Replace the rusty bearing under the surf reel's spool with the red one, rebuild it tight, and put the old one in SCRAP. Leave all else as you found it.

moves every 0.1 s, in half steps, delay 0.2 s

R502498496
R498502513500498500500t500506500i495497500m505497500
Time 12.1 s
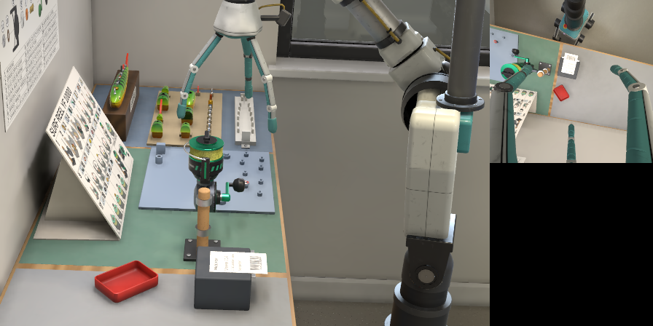C525 R501636594500600500473500404175t500404700i583548700m417548700e543580673

R492504537500492500500t500512500i490494500m510494500
R485512572500486500500t500512500i490494500m510494500
R477518607500478500500t500511500i491495500m509495500e497526593
R473526628500474500500t500511500i490495500m510495500e500534609
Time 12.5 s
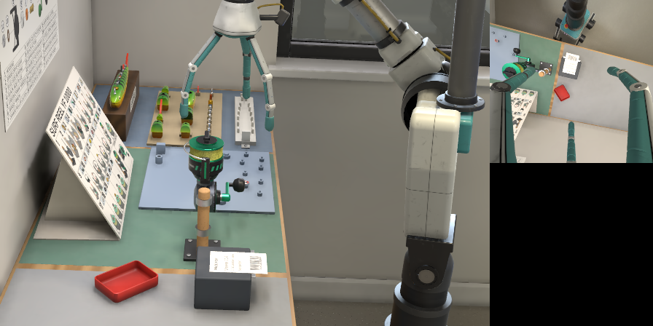C525 R500637598500600500476500403157t500415700i574542700m426542700e543581678

R472532640500472500500t500511500i490495500m509495500e504542616
R471540643502472499500t500511500i491495500m509495500e504550616
R470546641502470499500t500511500i491494500m509494500e509558616
R471552638503470501500t500511500i491494500m509494500e511560608
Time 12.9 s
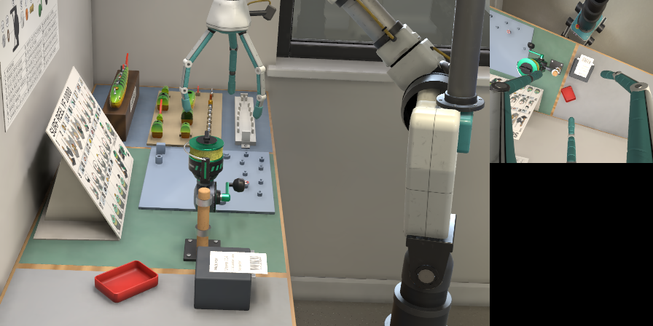C525 R496642619500600499490499401130t500429700i562536700m438536700e543587696

R470560634503470501500t500511500i490494500m510494500e513566604
R473570628503472501500t500511500i490494500m510495500e516568597
R475578618500472500500t500510500i490494500m510495500e516570590
R479576598500476500500i492496500m508496500
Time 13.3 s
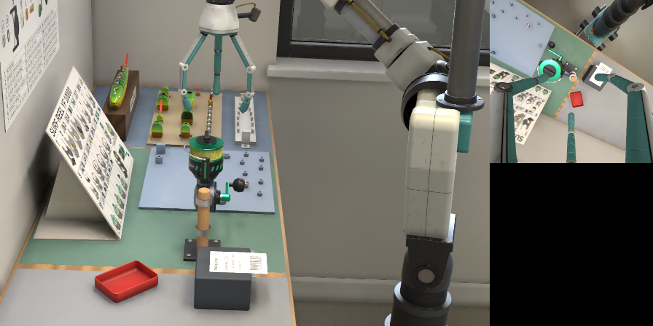C525 R491651641500600500506500400102t500444700i550529700m450529700e545596713

R484566575500480500500t500522497i473485496m527484496
R491546547503486501500t500501500i498499500m502499500
Ri505503500m495503500
R500510507
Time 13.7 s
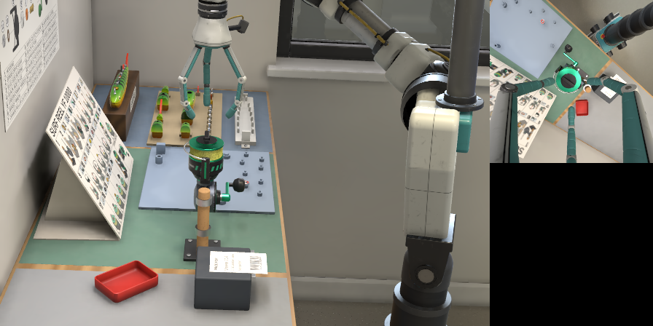C525 R488662655501600499518499402059t500462698i529517698m470517698e548605723

R502502499
Ri502501500
hold
hold
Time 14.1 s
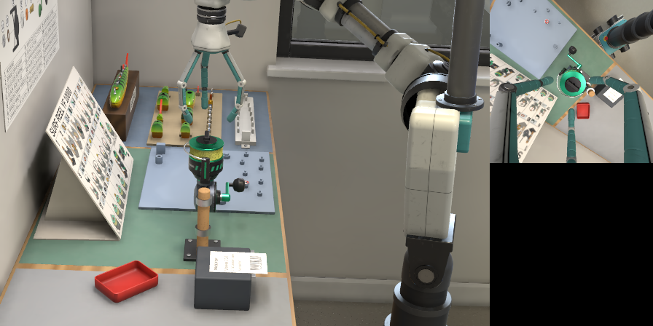C525 R488663657500600500519500402086t500451700i543525699m457525699e548606724

hold
hold
hold
hold
R501496495
R503496493
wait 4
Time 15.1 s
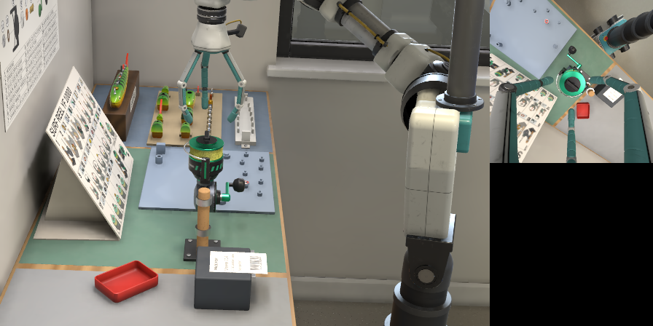C525 R488663656500600500519500402086t500451700i543525699m457525699e548606723

R511502479
R520508463
R529518443
R534526436
R529538443e487506489
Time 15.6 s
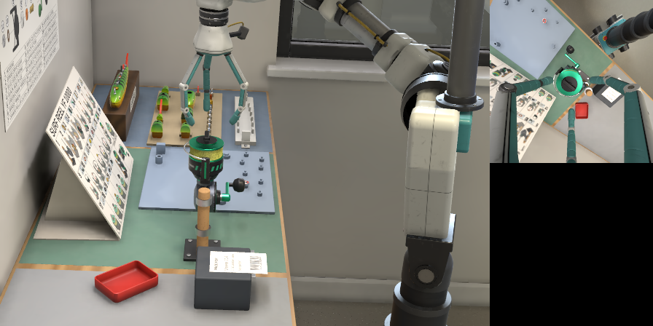C525 R490664652500600500519500402086t500451700i543525699m457525699e547606722

R522544459e490508494
R513546476
R507540489
R499526498
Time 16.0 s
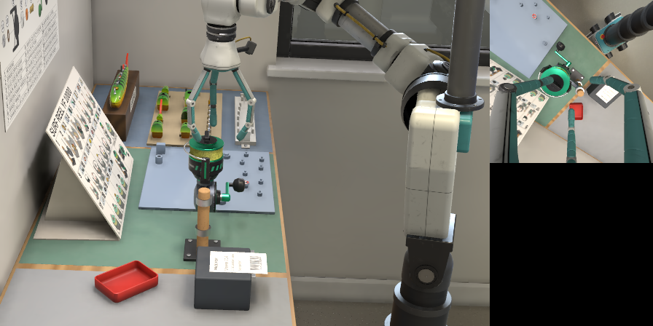C525 R494671645500600501519500402086t500451700i543525699m457525699e544606720

R492514507
R487504510
R485500509
R482498506
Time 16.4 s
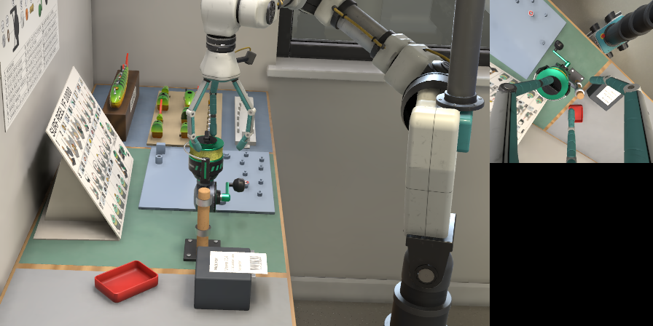C525 R493674646500600500519500402086t500451700i543525699m457525699e544608721

R480498502
R471498499t500497500
R464498494t500495500
R460498480
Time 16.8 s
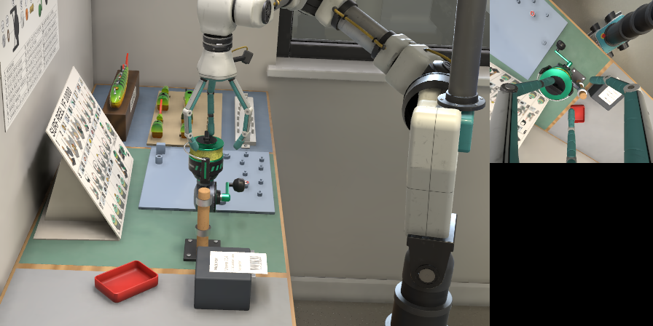C525 R491675647501600500518500402085t500453700i543525699m457525699e543609720

R463498466t500495500
R487496452500496500500
R509494445500494500500t500501499e486490473
R533496454498494501500
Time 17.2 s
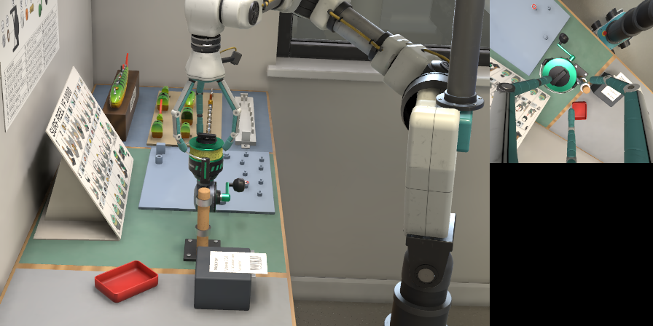C525 R485675643501600500519500402090t500446700i543525699m457525699e539610716

R550496470499494503500t500505500
R558496496500494500500t500505500
R556496520500492500500t500506500
R536498541t500503500
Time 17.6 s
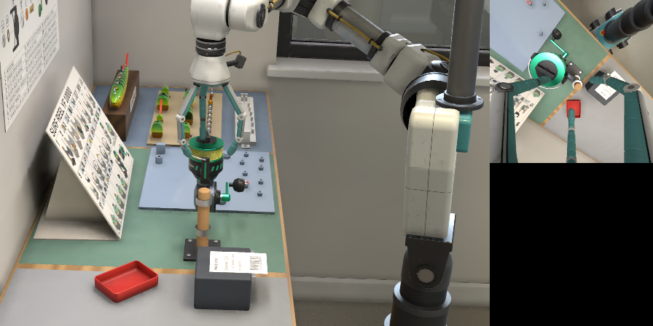C525 R492674638500600500523500403087t500450699i543525699m457525699e540608715

R515500552500494500500
R486500548500494500500t500499501
R466500537500492500500t500496501e503514512
R453498511t500495501e487508489
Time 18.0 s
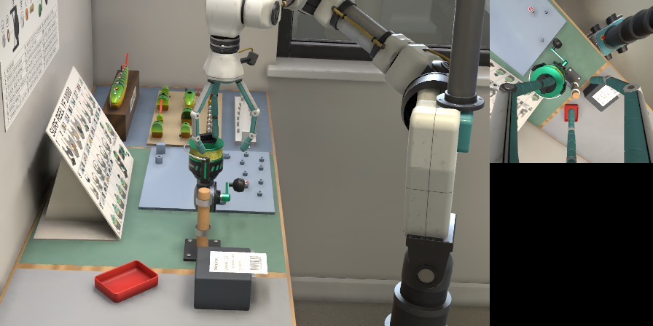C525 R495674645500600500526500403084t500455699i543525699m457525699e544609722

R451498487500494500500t500495500e475502470
R465496460502492499500t500496500
R484498446500492500500
R513496443500492500500
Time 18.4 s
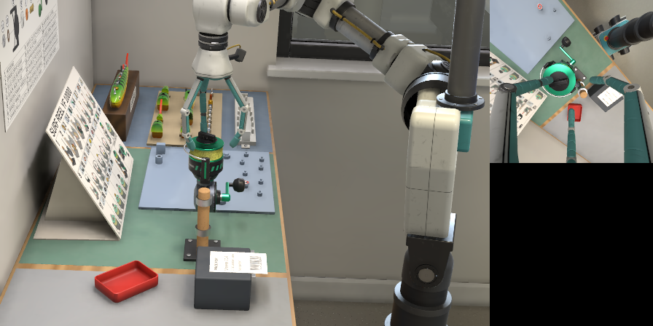C525 R488674646501600500529500404088t500448700i543525699m457525699e541610719

R536496455501492502500t500502500
R553498475501492502500t500504500
R558498500500494500500
R550498526500494500500t500505499
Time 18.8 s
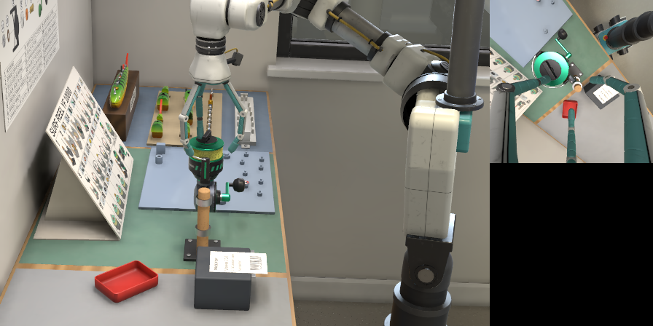C525 R492674638500600500534500406089t500448700i543525699m457525699e539609715

R534498545499494498500e537504550
R507498554500494500500e530508543
R482498548500494500500
R462498530500494500500t500496501
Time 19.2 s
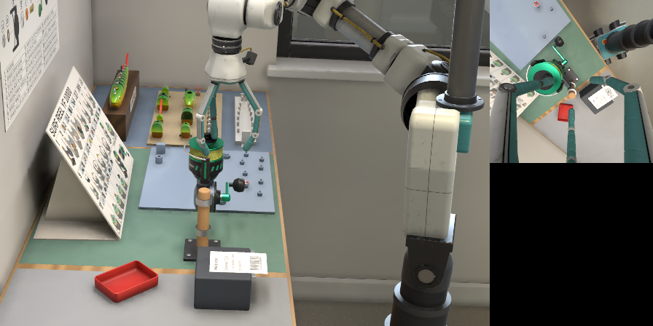C525 R497674644500600500537500407084t500454699i543525699m457525699e544609721

R450498506500494500500
R454498478500494500500t500496501
R467498457500492500500t500496500
R493498446500492500500t500498500
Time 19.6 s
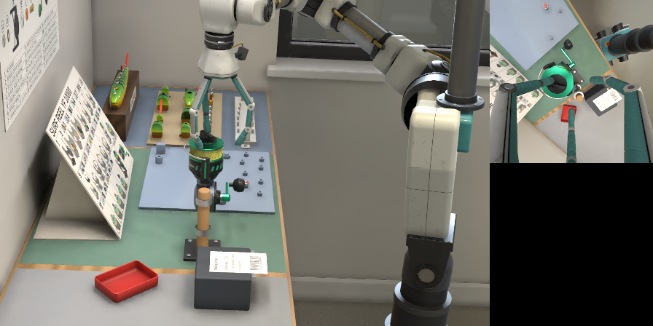C525 R490674647500600500540499408087t500450700i543525699m457525699e543611721

R517498446500492500500
R540496462501492502500t500502500
R550496479t500504500e513490511
R543496493500496500500t500505500
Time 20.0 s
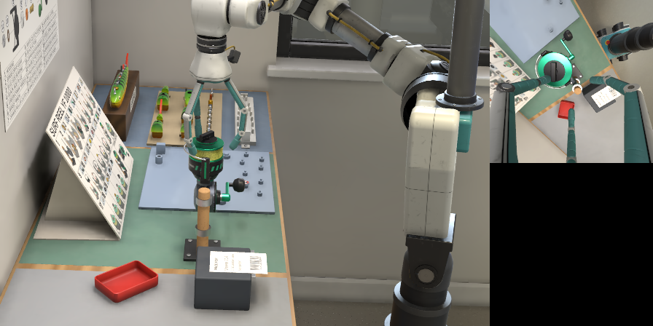C525 R491674639500600500544500410090t500446700i543525699m457525699e539610716

Rt500505500
R513498499t500504500
hold
hold
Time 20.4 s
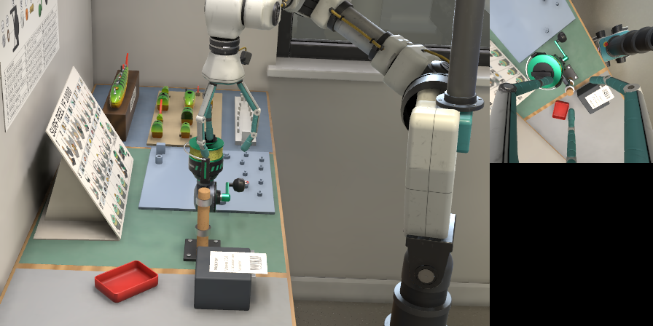C525 R495674639500600500545500411086t500451700i543525699m457525699e541609718

Rt500500499
R504498502t500499499
R513498513500498500500t500498500
R522498529500496500500
R517498544500494500500t500496500
R500498551500494500500t500496500
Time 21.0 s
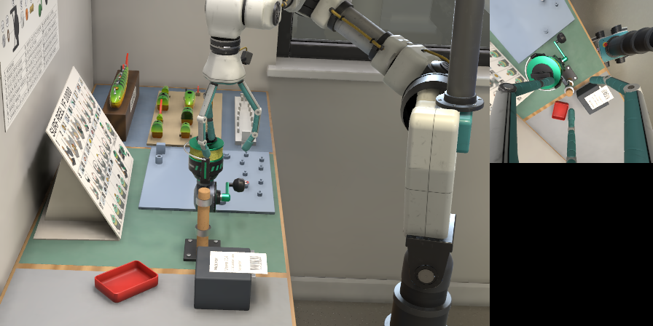C525 R497674641500600500546499411085t500453699i543525699m457525699e543609720

R476500542500494500500t500496500
R458500527502494499500
R452500501502494499500t500495501e483504482
R455498475502494499500
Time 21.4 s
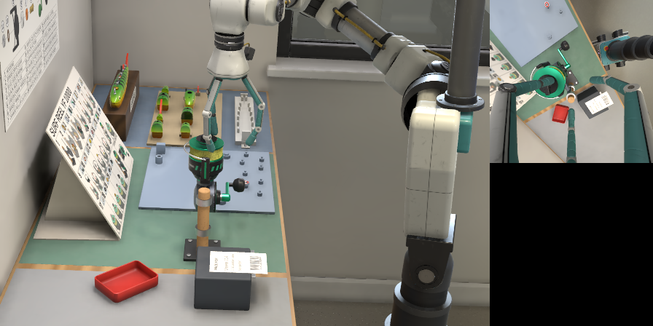C525 R496673647500600499549499413086t500451699i543525699m457525699e545612724

R472496454501496502500
R494496443
R519498447t500501500
R541498459t500503499
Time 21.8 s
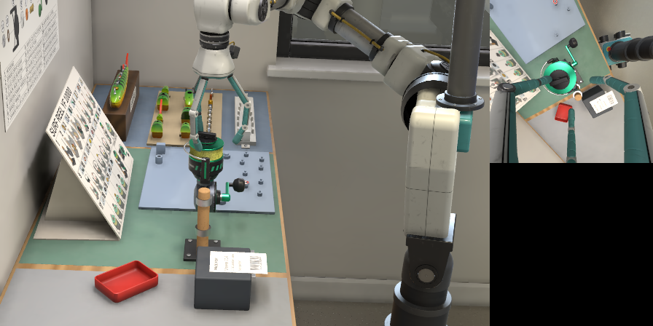C525 R490674645501600500551500414089t500446700i543525699m457525699e541611718

R554498484t500504499
R555496509t500506499
R541496534t500505500
R522498549t500503500e534506545
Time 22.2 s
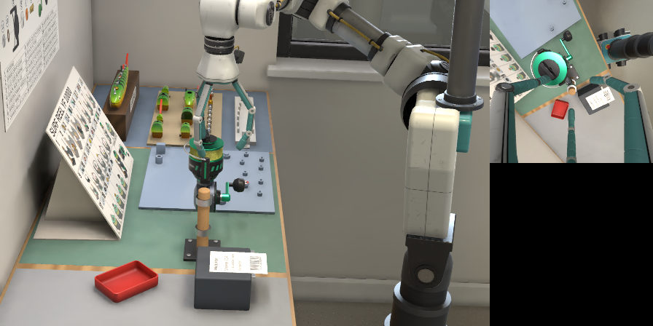C525 R495674639500600500551500414089t500447699i543525699m457525699e541610718

R494498548t500500501
R469500542
R452500540t500497501
R443506541t500495500
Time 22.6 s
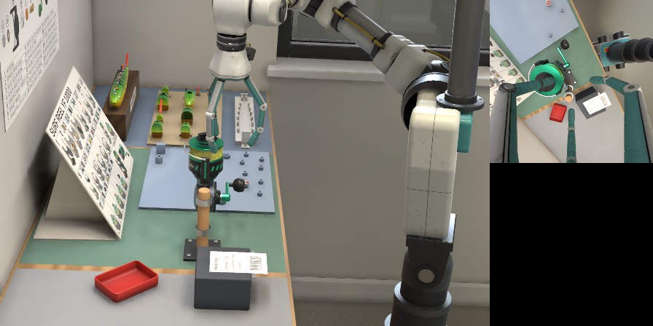C525 R498673646500600500551500414084t500455699i543525699m457525699e545611724

R450516537
R465524528
R481532516
R491534505
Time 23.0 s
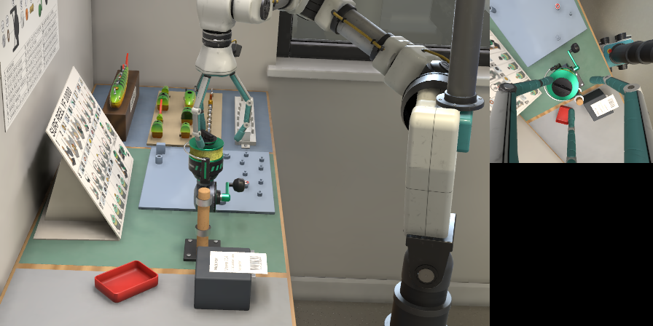C525 R489675653501600500551499414087t500450699i543525699m457525699e544614725

R497526499e501510506
R501514497
hold
Rt500503500i498499500m502498500
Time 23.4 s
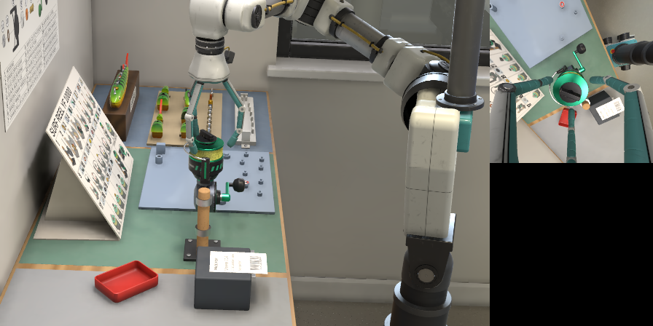C525 R488680654501600500551500414087t500450699i543525699m457525699e544616726

Rt500508500i493496500m507496500
Rt500512500i490494500m510494500
Rt500501500i499499500m501499500
Rt500504499i495497499m505497499
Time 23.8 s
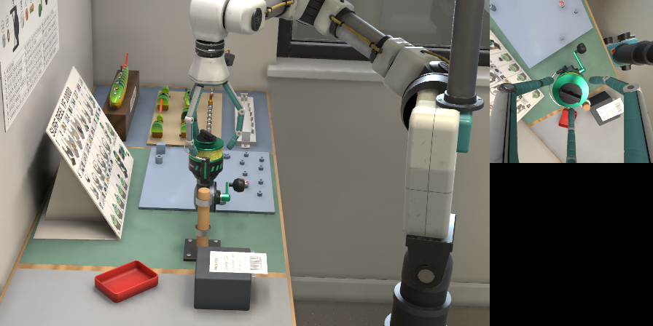C525 R488680654500600500551500414077t500455699i539523699m461522699e544616726

Rt500511498i487492498m512493498
Rt500518497i479488496m521488496
Rm519489496
Rt500519497i480486495m520489496
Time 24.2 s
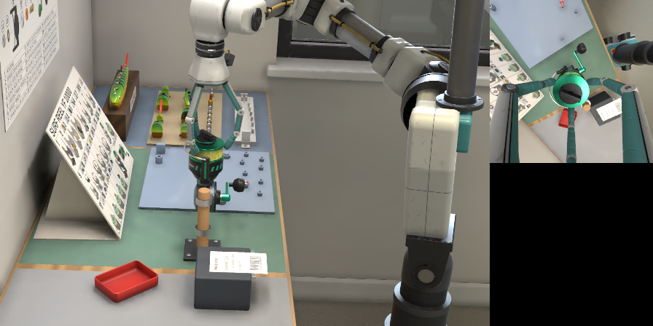C525 R488680654500600500551500414069t500458699i535521699m466520699e544616726

hold
hold
R502468496i480485495m519488495
R502438496
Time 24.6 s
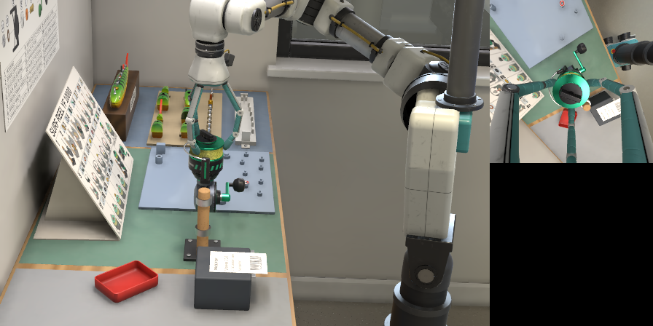C525 R488680654500600500551500414066t500460699i534521699m468519699e544616726

R502406496
R502392499
R497392511e514456489
R490400529e516464495
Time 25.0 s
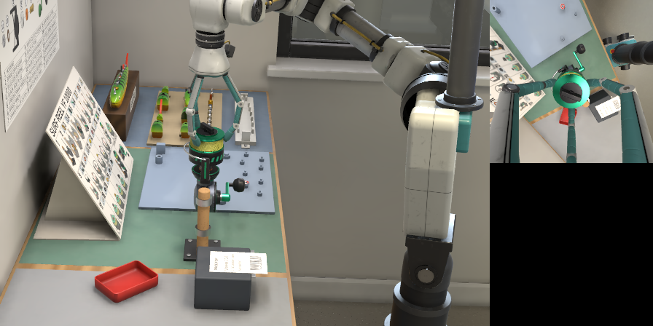C525 R488671654500600500551500414066t500460699i534521699m468519699e545612724

R480432561i482483495m514489497e522482513
R472468589i483479495m511491498e521506527
R466512607e523530542
R463548610i484479495e522546549
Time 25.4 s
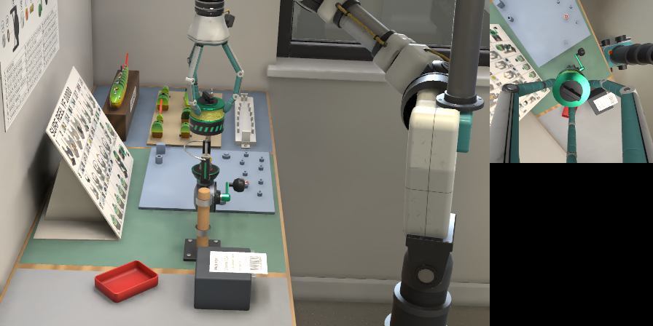C525 R485657662500600500551500414064t500459699i533523699m471518698e548607725

R465578602e517558548
R469596593e516564546
R474610578e517566544
R477620567i483479495m510490497e514568538
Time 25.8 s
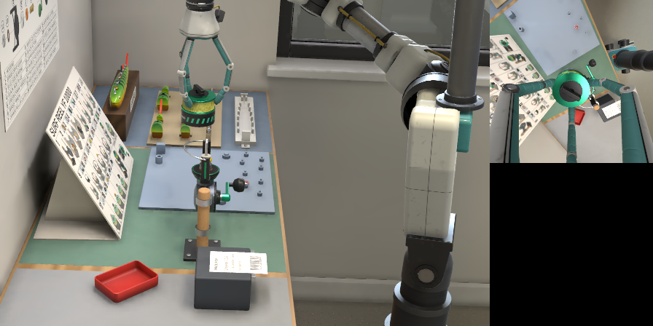C525 R480665677501600499551499414064t500459699i534521699m471518699e551615732

R483628554e511568533
R487632545e508568530
R490636534e508570525
R494636525m509491498e505568520
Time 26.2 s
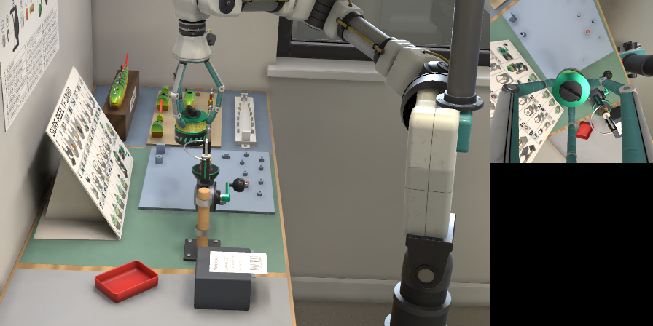C525 R476684688501600500551499414064t500459699i535521699m472517699e553626737

R498630515e502566515
R498620508i483479495m508491498e502556511
R499598503
R502574499
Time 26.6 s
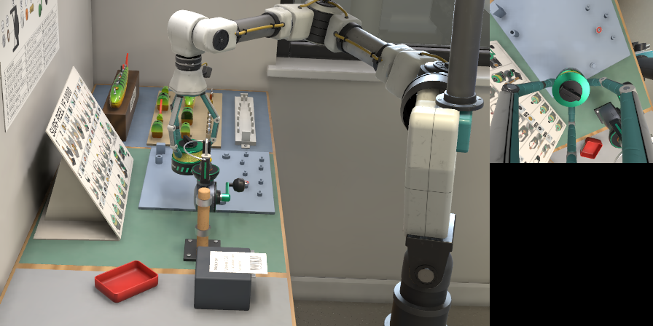C525 R475706693501600500551500414064t500459699i535521699m471517699e553635740

R503544498
hold
R501504497t501519497m507491498
hold
